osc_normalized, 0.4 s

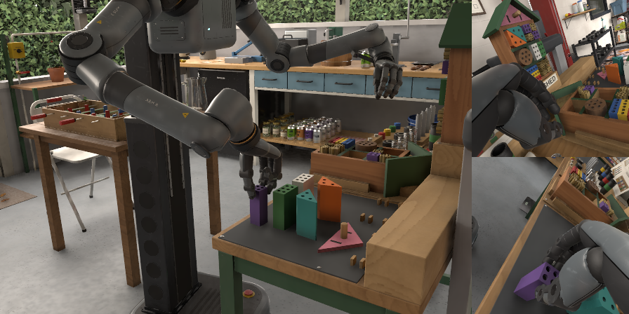R 378 -366 83, 0 1 -100, 33 95 1, 26, tips 17 25 124, 25 67 125, 6 67 125, -13 40 66. L 570 204 211, -7 -53 -85, -52 74 -42, 10, tips 17 -34 123, 25 -60 124, 6 -60 125, -14 -60 121. Base. Camera 702 -1224 441, -38 88 -29, 92 39 -3

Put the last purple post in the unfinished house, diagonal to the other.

[0.001, -0.001, 0.067, 0.000, 0.000, 0.000, 0.78, 0.000, 0.000, 0.000, 0.000, 0.000, 0.000, 0.000, -0.006, -0.001, 0.000, 0.000, -0.017, 0.000, 0.000, 0.000, 0.000, 0.000, 0.000, 0.80, 0.000, 0.000, 0.000, 0.000, 0.000, 0.000, 0.000, 0.000, 0.000, 0.000, 0.000, 0.000, 0.000, 0.000, 0.000]
